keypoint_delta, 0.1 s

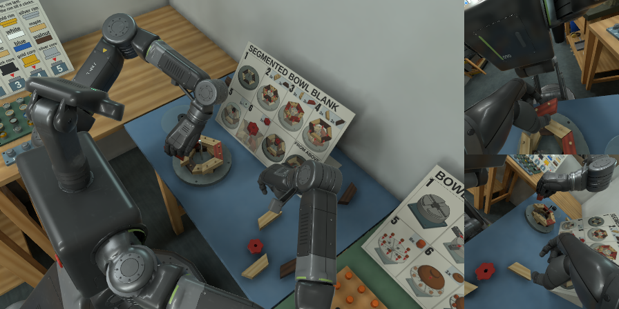R 97 803 480, 0 100 0, -62 0 78, 22, tips 15 22 124, 15 73 125, 6 44 74, -10 40 66, -21 39 59. L -171 818 654, -22 96 18, 57 -3 82, 11, tips 15 -28 124, 16 -63 125, 7 -45 63, -10 -43 56, -22 -42 51. Base. Camera 931, -1 79 61, 100 1 0

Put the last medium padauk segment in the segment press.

R500500500498501504504501497t500499500i500500500m500500499r500500500l500500500 L528509483487500486504499502t501486496i501513496m500500500r500500500l500500500 B500500500
